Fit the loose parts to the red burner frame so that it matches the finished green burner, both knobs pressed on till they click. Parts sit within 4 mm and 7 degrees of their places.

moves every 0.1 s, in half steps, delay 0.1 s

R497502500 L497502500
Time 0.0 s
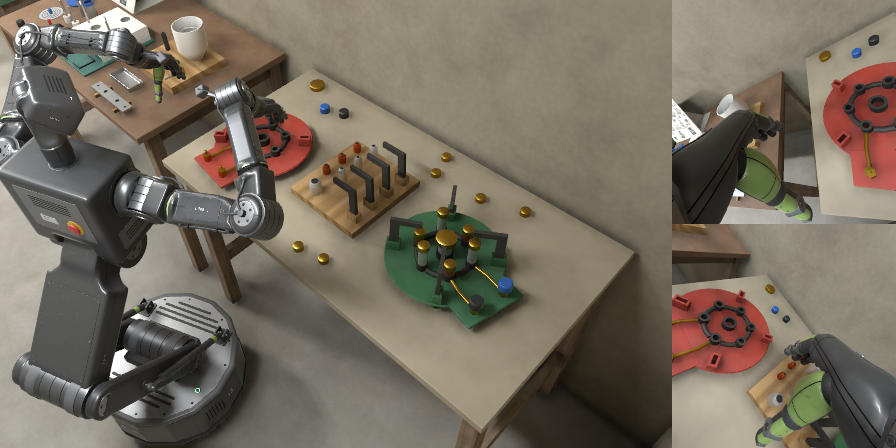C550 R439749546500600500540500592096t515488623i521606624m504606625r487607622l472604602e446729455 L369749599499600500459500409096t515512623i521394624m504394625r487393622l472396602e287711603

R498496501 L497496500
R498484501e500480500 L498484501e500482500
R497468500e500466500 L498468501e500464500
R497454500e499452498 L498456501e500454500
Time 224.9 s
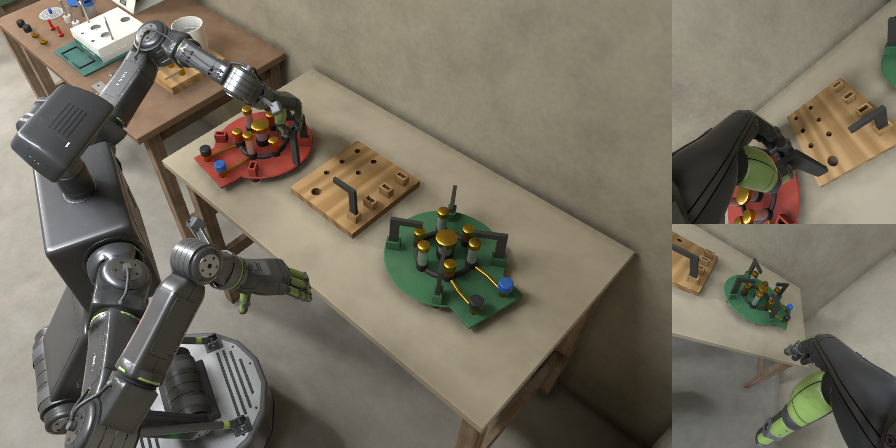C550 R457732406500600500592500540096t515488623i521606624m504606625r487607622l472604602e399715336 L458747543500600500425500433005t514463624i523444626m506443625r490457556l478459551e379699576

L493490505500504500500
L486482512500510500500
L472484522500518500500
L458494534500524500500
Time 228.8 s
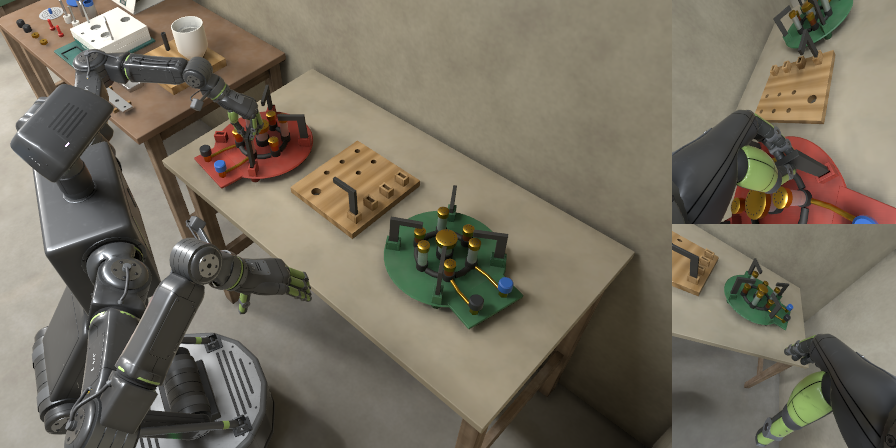C550 R457732406500600500592500540096t515488623i521606624m504606625r487607622l472604602e399715336 L423773572500600500401500514005t514463624i523444626m506443625r489457556l478459551e325725591

L500510500
L499512498
L500512500
L500512500
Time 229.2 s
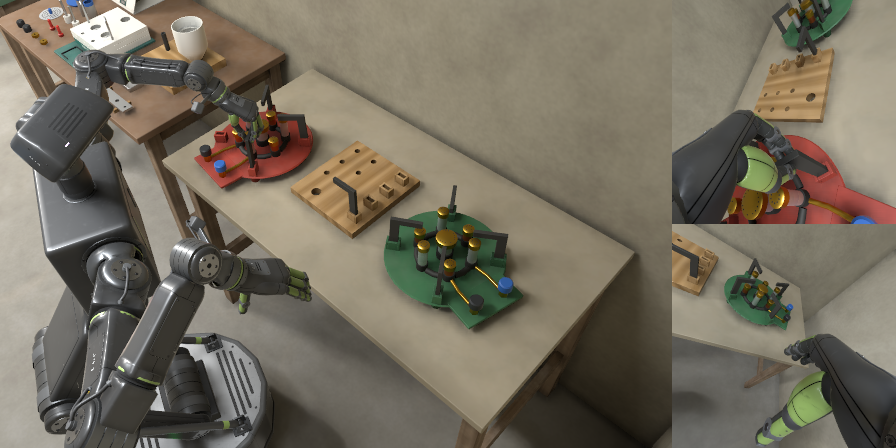C550 R457732406500600500592500540096t515488623i521606624m504606625r487607622l472604602e399715336 L423776572500600500401500514005t514463624i523444626m506443625r489457556l478459551e325726591

L500512500
L499512498t502483494i499511495
L500512500
L500512500
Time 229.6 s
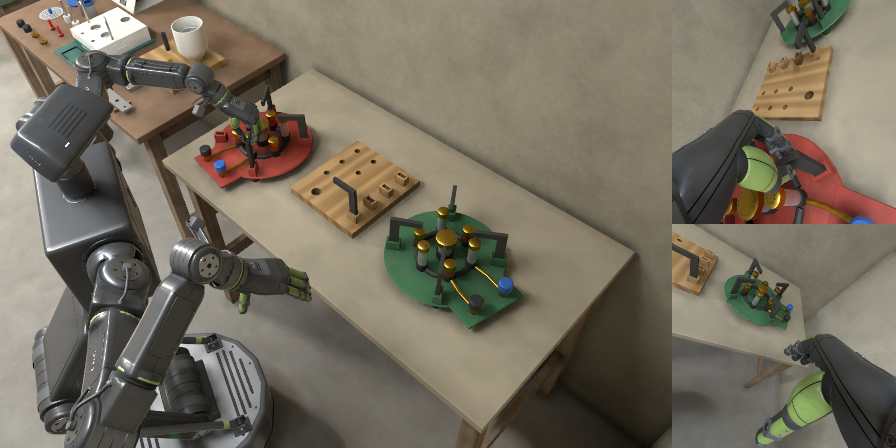C550 R457732406500600500592500540096t515488623i521606624m504606625r487607622l472604602e399715336 L423778572500600500401500514004t514464624i524444626m506443625r489457556l478459551e325726591

L500512500
L499512498
L500512500
L500512500
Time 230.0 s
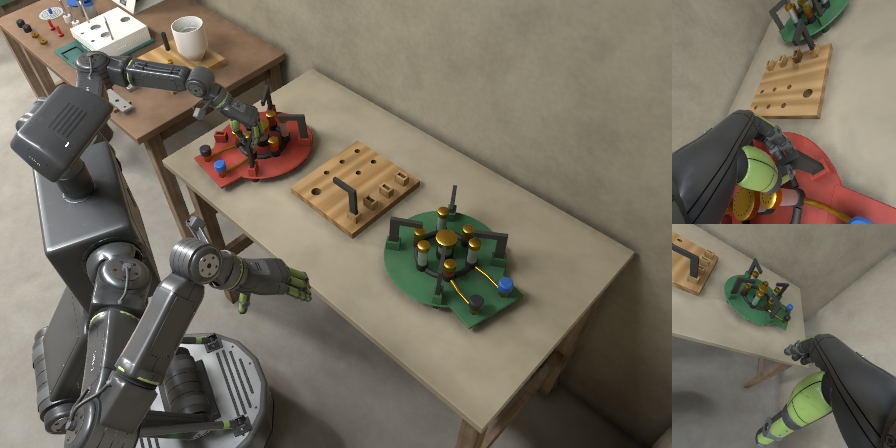C550 R457732406500600500592500540096t515488623i521606624m504606625r487607622l472604602e399715336 L423781572500600500401500514004t514464624i525444625m506443625r489457556l478459551e325727591

L500512500
L500500500
hold
hold
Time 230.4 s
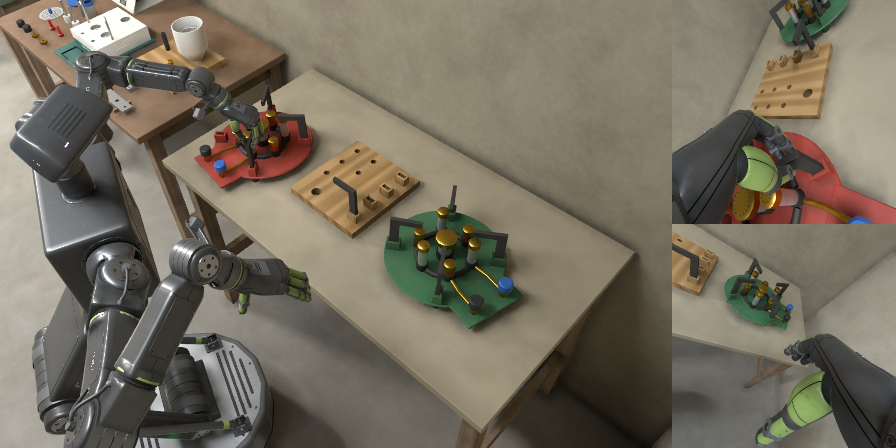C550 R457732406500600500592500540096t515488623i521606624m504606625r487607622l472604602e399715336 L423780572500600500401500514004t514464624i525444625m506443625r489457556l478459551e325727591

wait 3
L500502500t501491497i498505498m500503499
Lt499500500i500501500m500501500
Lt500502500i500498500m500498500
Lt500504500i501496500m500496500
Lt501506500i500491500m500492500r500501502l500501501
